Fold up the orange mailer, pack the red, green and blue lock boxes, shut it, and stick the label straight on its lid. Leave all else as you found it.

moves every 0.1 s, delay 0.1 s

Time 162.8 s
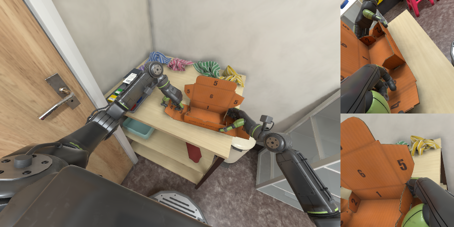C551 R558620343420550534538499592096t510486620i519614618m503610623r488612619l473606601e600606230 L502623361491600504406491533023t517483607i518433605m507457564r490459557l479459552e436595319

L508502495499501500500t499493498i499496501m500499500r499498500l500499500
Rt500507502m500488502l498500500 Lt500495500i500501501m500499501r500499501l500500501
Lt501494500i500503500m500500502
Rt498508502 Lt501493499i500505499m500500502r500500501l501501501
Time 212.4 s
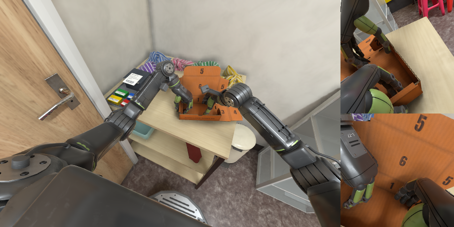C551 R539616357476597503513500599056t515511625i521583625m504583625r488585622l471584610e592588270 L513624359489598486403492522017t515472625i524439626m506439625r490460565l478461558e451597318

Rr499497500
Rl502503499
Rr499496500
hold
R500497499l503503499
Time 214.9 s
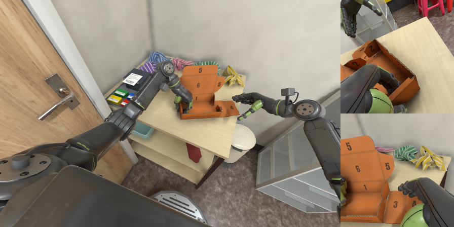C551 R573607349426566511513498599096t515482620i521615619m504615620r487615617l473609599e607593245 L513624359489598486403492522015t516470625i524440625m506440625r490459560l478459554e451597318

R501513505504500508500t500483487i500513489 Li500501500m500499501r500500503l501501502
R499516505505499508500t499491492i500506494 Lt499499500l501501502
R497518506506499508500t500497496l499503496 Lm500499500r500500502l500500502
R495518507505500507500t500499499 Li500501500
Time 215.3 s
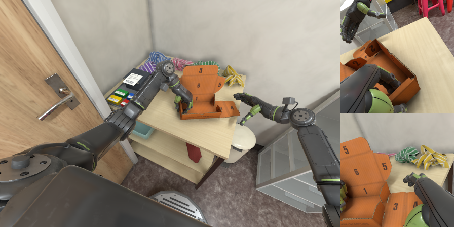C551 R573614352418555515513492599096t515465608i521628608m504629609r487630606l470622587e601599245 L513624359489598486403492522015t516470625i524439626m506439625r490459563l479461557e451597318

R494515506503500506500 Lr500501501l500500501
R494509504503500504500t500499499i500501499m500501499r500501499l499503496 Lr500501501
R493505502
R492504501t500499499m500501499 Lr500500501l501500501
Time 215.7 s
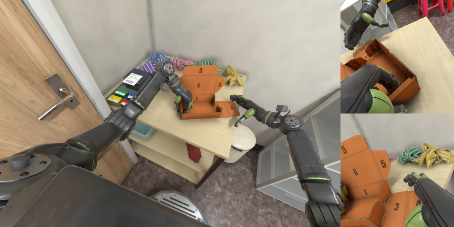C551 R570619354415549517513489598096t515464607i521629607m504630609r487631605l470623586e597603247 L513624359489598486403492522016t516470625i524439626m506439625r490460564l478461558e451597318

R490503501501500499500
R488503502502500499500e497502501
R488504502
R490503501501500500500
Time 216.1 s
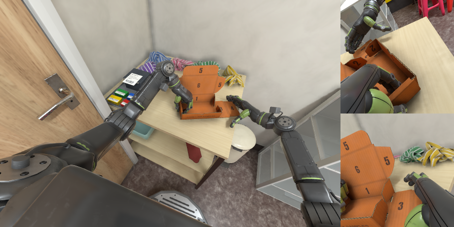C551 R566621355415550518513487598096t515464607i521629607m504630608r487631605l470623585e595604247 L513624359489598486403492522016t516470625i524439626m506439625r490460565l479461558e451597318

R491503500501500500500
R495501500
R497500500
hold
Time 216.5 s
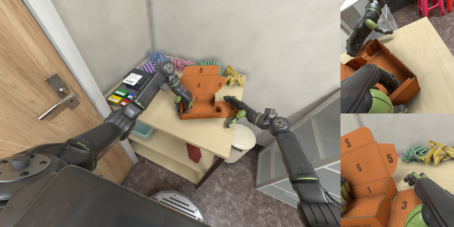C551 R564622356415550518513486598096t515464607i521629607m504630608r487631605l470623585e594605248 L513624359489598486403492522016t516470625i524439626m506439625r490460565l479461558e451597318

hold
hold
R503499505500498500500
R505499511500496500500
R504498515501494500500
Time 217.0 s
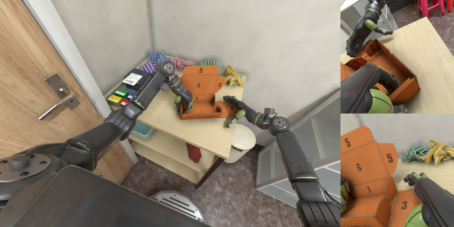C551 R565622357415550517511486598096t515464607i521629607m504630608r487631605l470623585e593603252 L513624359489598486403492522016t516470625i524439626m506439625r490460565l479461558e451597318

R502499515500492500500
R499499514500492500500
R494498511500492499500
R488498508500494499500
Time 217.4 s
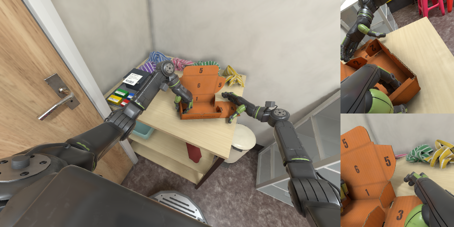C551 R565622363413549507500486599096t515464607i521629607m504630608r487631605l470623585e589596265 L513624359489598486403492522016t516470625i524439626m506439625r490460565l479461558e451597318

R483499505500496500500
R479500501
R478499498
R481499497
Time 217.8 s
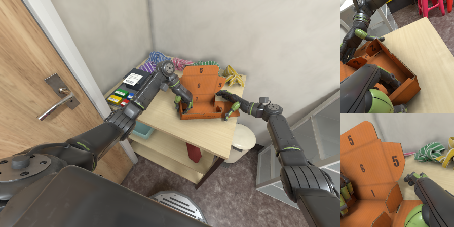C551 R557623365413549502494486599096t515464607i521629607m504630608r487631605l470623585e586596267 L513624358489598486403492522016t516470625i524439626m506439625r490460565l479461558e451597318

R487499497t500504504i500494505m500494505r500493506l502494507
R494499497501500500500t500512510i500488510m500488510r500487510l502489511
R499499498502500500500t500512509m500488509r500487510l502488511
Rt500511507i500494505m500488508r500487509l501488509 Lt500497499
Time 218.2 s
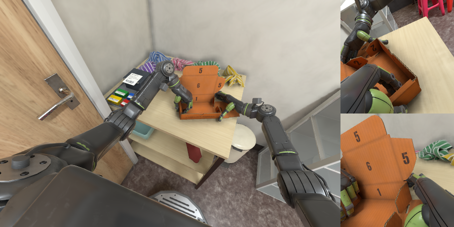C551 R553622365413550503495486599096t515469612i521623613m504622615r487622613l472614595e585598266 L513624359489598486403492522018t515472625i524440626m506439625r490460565l479461558e451597318

R500499498501500500500t500508505i500504497m500488508r500488507l500488508
R500499498502500500500t500501502m500489507r500487505l500488507
R501499498t500492494m500488504r500487503l499500500
R501499497501500500500t500496497i501495503m500501499r500503499l499507495
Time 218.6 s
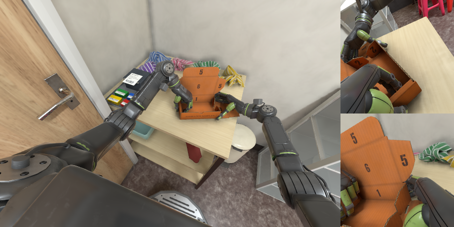C551 R554622364413549504495483598096t515475617i520624612m504609625r487606621l473600604e585599265 L513624359489598486403492522018t516472625i524440626m506439625r490460565l479461558e451597318

R501498497501500500500t500503500i501494504m500501499l499508495
R501498498502500500500t500509504i501492504m500501499
R502498498t500506503i500496502m500499500r500501500
R502498498501500500500i500496502m500498500l499501499
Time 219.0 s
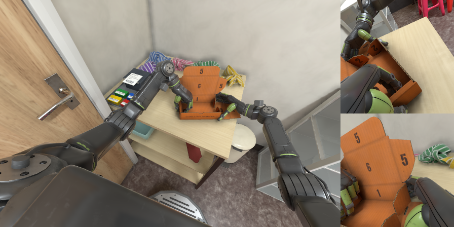C551 R554622364413549505495481598096t515475616i521618616m504608624r487610620l473605602e585599264 L513624359489598486403492522017t516471625i524439626m506439625r490460565l479461558e451597318

R502497499501500500500t500503501i500496503m500497501l499500500
R502498498502500500500t499504502i500495503m500496502r500499500
R502498498t499505502i500495503m500496502r500498500l499501500
Rt498506502i500494503m500495501
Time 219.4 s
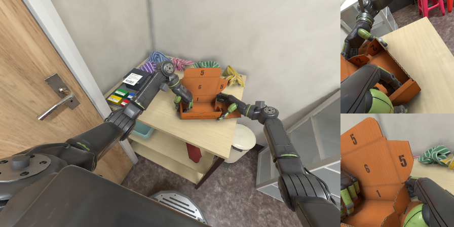C551 R555622363413549506495480598096t517478617i521616618m504607625r487609620l472603603e586600263 L513624359489598486403492522016t515470625i524439626m506439625r490460565l479461558e451597318

Rt498506502i500494503m500494501r501500500l500499500
Rt497506502r500495502l500501500
Rm501493501r500499500l500502499
Rr500496501l500503498
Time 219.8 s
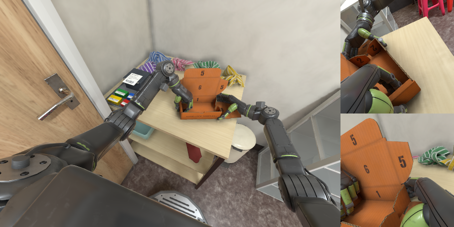C551 R556622363413549506495480598096t516480618i520614619m504606625r488605621l472604602e586600263 L513624359489598487403492522016t515470625i524439626m506439625r490460565l479461558e451597318

hold
Rl500498501
Rt497505502l499498501
hold
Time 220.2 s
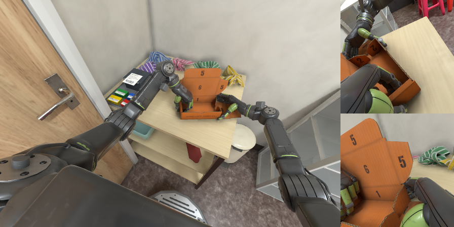C551 R556622363413549506495480598096t516480618i521614619m504606625r488604621l473602604e586600263 L513624359489598487403492522016t515470625i524439626m506439625r490460565l479461558e451597318

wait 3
R500498499t496505501l499503498
hold
R500498498
Ri501497501r500498501l499502499
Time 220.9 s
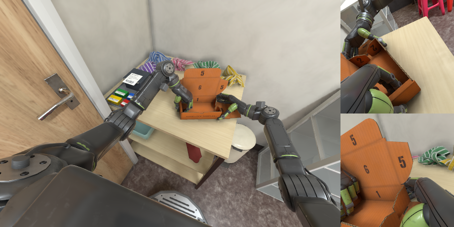C551 R556622363413549506495480598096t516480619i521614619m504605625r488604622l473600604e586600263 L513624359489598487403492522016t515470625i524439626m506439625r490460565l479461558e451597318

hold
hold
R500499499503499500500
R500499499505499500500t497504501i500498501
R500499498505500500500l499502499
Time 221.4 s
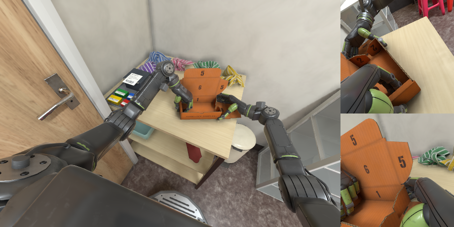C551 R556622363413549507495477597096t517480619i521613619m504605625r487603622l472601604e585600263 L513624359489598487403492522016t515470625i524439626m506439625r490460565l479461558e451597318

R500499498505500500500r500499500
R500499499t494504501m501494501l500502499
hold
hold
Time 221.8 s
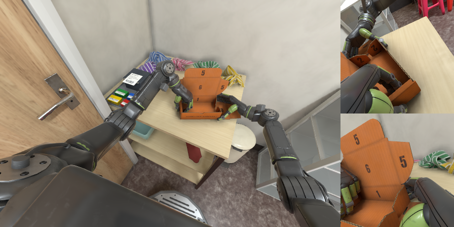C551 R556622363413549509495474596096t518479618i520614619m504605626r487603622l472603603e585601263 L513624359488598487403491522016t515470625i524439626m506439625r490459565l479461558e451597318

hold
Ri501498501m501495500 L498500498503495498500t501490498i499505498m500504499
L498500497507491496500t502477492i498512496m500510496r500500498l500500498
L497499497509489495500t504465484i497517493m499515493r500500497
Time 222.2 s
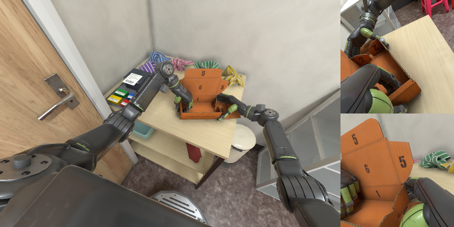C551 R555622363413549509495473596096t517479618i521614619m504605625r487603622l472603603e585601263 L513624358492599492401493515010t516469624i523443624m506444623r490458565l479460558e448600316

L497499497509489494500t504461481i497516493m499513493r500500497l500500497
L498499498510488493500t504460480r500500497
L498499498510488492500i498510496m500506497r500500497l501499498
Rt495502500m499492501r501499500l499499501 L497499498508492492500t502461480i499509496r500500497l501499498
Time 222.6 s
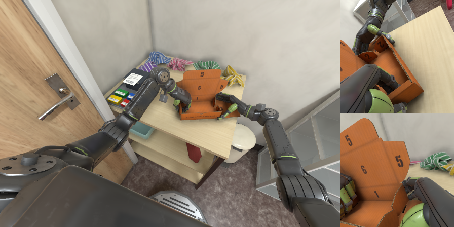C551 R555621364413549509494472596096t516480619i521614619m506607625r487603622l473603603e585601263 L513624358499600505400499500003t517468624i522449623m506450621r489453566l479460555e443606309

L497499498506496493500r500501496l500499498
L497500499504498494500m499508496l500500498
Rt496503501m499493501r499501500l499500500 L498500500m499508495r501503495l500500498
Rt497503501i500500501 L499499500502498496500t501462481i497509496l500500498
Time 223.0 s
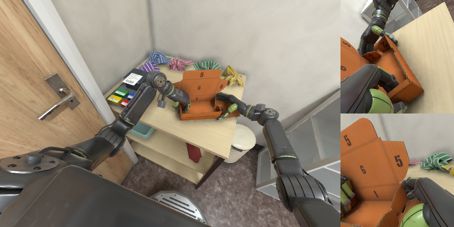C551 R555621364413549509494472596096t516480618i521613619m506606625r488603622l473603603e585601264 L512624358502600509400502499003t518467624i524449623m505449622r489451566l479459553e440608307

hold
Ll500499499
hold
L499500501501498497500t500464482i498508496
L499503501497497499500t499468485i499506497m500506496
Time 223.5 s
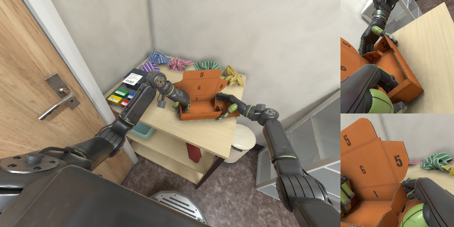C551 R555621364413549509494472596096t516480619i521614620m505607625r487604622l473604603e585601264 L512624358502600509400502499003t517467624i522448623m505449622r489451566l479458551e440608307

L499506501493495500500t498471487i499504498m501505497
L499507501491495501500t498473489m501504498
L499508501490496502500t498474490i499503499m500503499
L499509501489496503500t498476490i500502499
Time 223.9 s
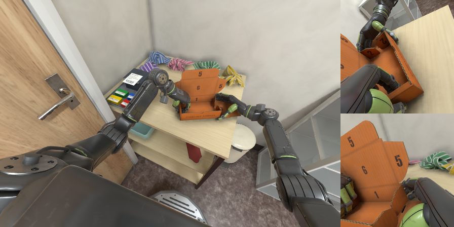C551 R556621364413549509494473596096t518480618i521615619m504606625r487604622l472603603e585600264 L512625358496600495400496495004t515467624i522448623m506448622r489451563l479458551e444605311

Rl500501499 L499510502490495503500t499476491
L499510502493496502500t503476491i500504498
Lm500503499
Rt494503501i501497501l499503498 L497510501t503476491i499503499
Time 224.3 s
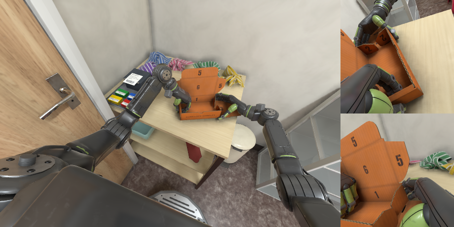C551 R556621364413549509494473596096t518480619i520615619m504607625r487604622l472604602e585600265 L513625359491599488401490493004t514468624i523449622m506448622r489452562l479458550e447603314

L497510501
Lt503477492m500502499
hold
Lt503478492i500502499
L498508500496498498500t502481494i500501500m500500501
L498506500495498498500t502483495i501500500
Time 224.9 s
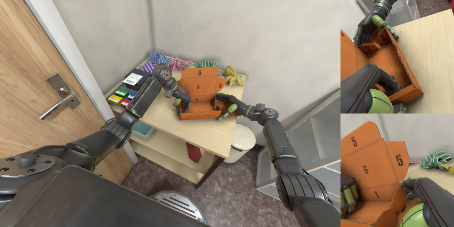C551 R556621364413549508494473596096t517480619i521615619m504607625r487604622l472607600e585600265 L513625358492599488401491493005t515468624i522448623m506448622r489452562l479458550e447603314

L498509500t502484495i500499500m500499501
L498512500t502485496i500499500
L498514500t502486496m500499500
L497516500
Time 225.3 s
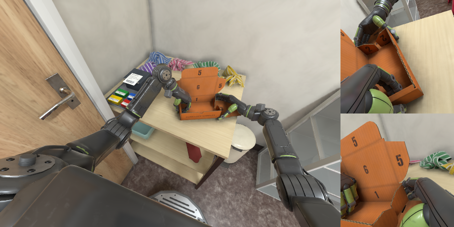C551 R556621364413549508494473596096t517480619i521615619m504607625r487604622l472607600e585600265 L513625359492599488401491493007t514469624i523447623m506447622r490453561l479458550e447603314

L497517500i500499501
L497517500t502486496m500498501r500501499
L497518500
L496519500
Lr500502499
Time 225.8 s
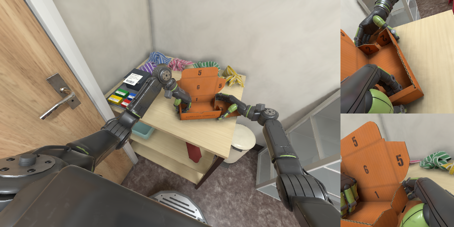C551 R556622364413549509495473596096t517480619i520615619m504607625r487604622l472607600e585600265 L513626359493599488401492493007t514470624i522449622m506448621r489453561l479458549e447603314

L496519500
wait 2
L497510499t502486497i501496501m500497502r500502500
L498501499t501491498i501493502m501494503r500503501l500501503
L496498499497499498500t501497499i501490502m501491503r500505503l500503505
L494496498499499495500t501499500i501492502m501492503l500503508
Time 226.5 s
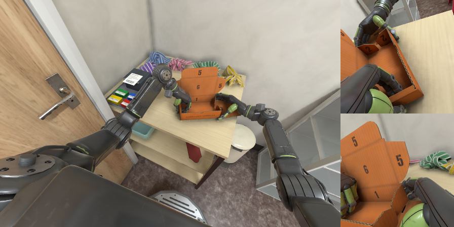C551 R556622364413549508494474596096t517480619i521615619m504607625r487604622l472607600e585600264 L513625358492599486401491493011t514470625i523444624m506445623r489454562l479459551e447603313

L493495493500498493500t501497499m500493502l500502508
L493495490499498493500t501496499r501503501l500500506
L495496492499498495500t501494499m500498501r501503501l500500504
Rt495504501i501497502m500493501 Lt501493499m500500501r501504501
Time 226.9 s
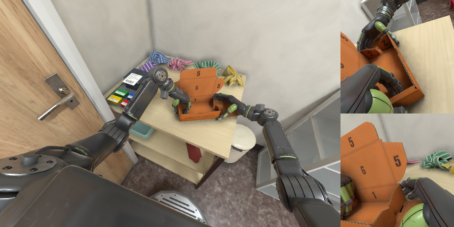C551 R556622364413549509495473596096t514482619i521613620m504602626r487604622l472607600e585601263 L511623355500599487400499492021t515473625i524438625m506437625r490458565l479461559e443606310

Rt501506502i500494503m500498500 Lt500493499m500501500r500504502l501500500
Rt501506502 Ll500500499
Rt501505502i499495502m500499499 Lt499495499
Rt501503501m500498499 Lt499495499r500501501
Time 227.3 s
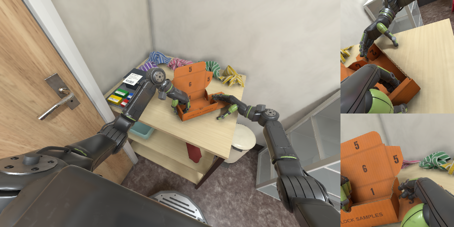C551 R556622363413549509495473596096t515487621i522607623m504599626r487604622l472607600e585601263 L511623355501599486400500491017t516470625i524437626m506437625r490462567l479461560e443606309

Rt500503501i500498501
Rt500503501i500498501m500498500 Li499502500r500500501
Rt500496500i500501501m500496500r500497500l500497502 L500498499501500500500t499495498r500499500
Rt500505502i500492501m500495500r500489500l501491506 L501498499502501500500t498495498
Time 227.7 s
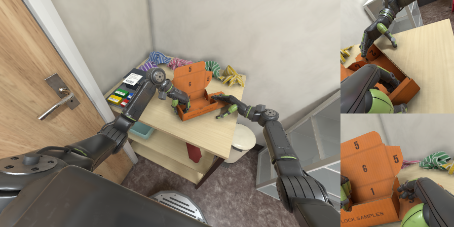C551 R556622363413549509495473596096t515490623i521605624m505595625r487603622l472606601e585601263 L511623355501599487400500491016t516469625i523437626m506437625r490462567l479461560e443606309

Ri500491501 Lt498495498i500502499r500499500
Rt500508501r500496500
Rt500507500i500495500r500498500l500497502 Lt498496499r500499500
Rt500505500i500495500
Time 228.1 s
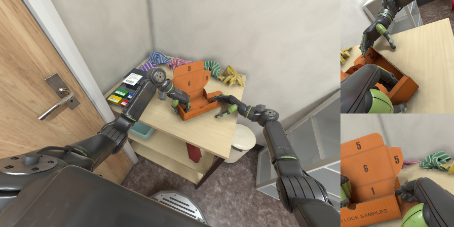C551 R556622363413549509495472596081t515498624i521596625m505592625r487594622l473598606e585601263 L512623355501599488400500492015t516468624i523438625m506437625r490460567l479461560e443606309

Ri500498500l500496502 Lr500499499
Rt500502500i500498500 Lt498496499
hold
R503497499t500496500i500504500m499505500r500505500l499503499 Lt498496499
